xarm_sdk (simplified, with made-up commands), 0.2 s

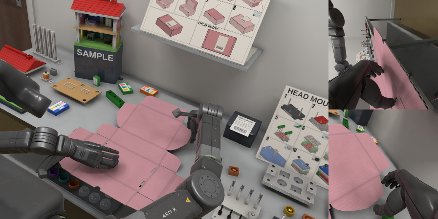R 751 -154 62, 8 5 -100, 86 50 9, 60, tips 15 9 124, 21 84 125, 4 84 126, -12 85 122, -28 87 109. L 485 55 16, 80 -2 -60, 0 100 -2, 74, tips 15 -2 125, 19 -91 125, 4 -91 126, -12 -92 122, -28 -93 108. Base. Camera -128 -418 793, 75 33 -58, 48 -87 13
right.set_servo_cartesian([751.3, -154.4, 62.4, 174.8, -0.1, 120.1])
right.set_gripper_position(528)
right.move_thumb(15.0, 9.4, 124.3)
right.move_index(20.7, 84.0, 125.2)
right.move_middle(4.1, 84.1, 125.6)
right.move_ring(-12.4, 84.6, 121.7)
right.move_little(-27.7, 86.5, 109.4)
left.set_servo_cartesian([484.6, 55.1, 15.9, -177.7, 53.2, -178.4])
left.set_gripper_position(653)
left.move_thumb(15.5, -2.1, 124.6)
left.move_index(18.8, -90.9, 125.5)
left.move_middle(4.2, -90.9, 125.7)
left.move_ring(-12.4, -91.7, 121.6)
left.move_little(-27.8, -92.7, 108.0)
base.move(0.0, 0.0, 0.0)

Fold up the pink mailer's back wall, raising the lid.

right.set_servo_cartesian([737.0, -155.0, 65.9, 174.7, -0.1, 120.1])
right.move_thumb(15.1, 9.7, 123.6)
right.move_index(21.2, 83.4, 125.2)
left.set_servo_cartesian([483.9, 56.0, 7.7, -180.0, 52.0, -180.4])
left.set_gripper_position(658)
left.move_thumb(16.0, -1.6, 124.5)
left.move_index(28.8, -91.8, 125.5)
left.move_middle(4.3, -91.0, 125.7)
left.move_ring(-12.4, -91.9, 121.6)
left.move_little(-27.8, -93.1, 108.1)
